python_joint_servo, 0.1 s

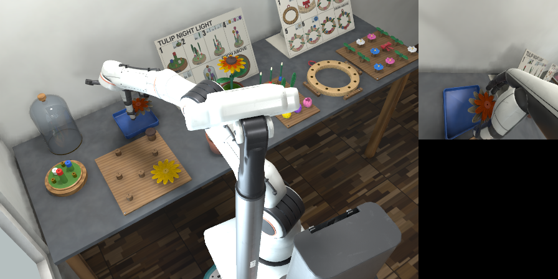R joints -25 37 74 -57 67 62, 758 213 108, -1 0 -100, 81 -59 -1, 104, tips 22 4 177, 33 130 178, 9 129 178, -14 61 80, -31 59 72. Torso joints 398. Base. Camera -375 340 1153, 61 -22 -76, -40 -92 -5
arm.servo_j([-0.444, 0.643, 1.292, -1.002, 1.168, 1.076])
arm.gripper.move(0.104)
arm.move_thumb(0.022, 0.004, 0.177)
arm.move_index(0.033, 0.130, 0.178)
arm.move_middle(0.009, 0.129, 0.178)
arm.move_ring(-0.014, 0.061, 0.080)
arm.move_little(-0.031, 0.059, 0.072)
torso.move(0.398)
base.move(0.000, 0.000, 0.000)

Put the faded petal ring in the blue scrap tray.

arm.servo_j([-0.454, 0.719, 1.217, -1.007, 1.157, 1.100])
arm.gripper.move(0.089)
arm.move_thumb(0.022, 0.016, 0.177)
arm.move_index(0.034, 0.124, 0.178)
arm.move_middle(0.009, 0.122, 0.177)
arm.move_ring(-0.014, 0.061, 0.079)
arm.move_little(-0.030, 0.059, 0.072)
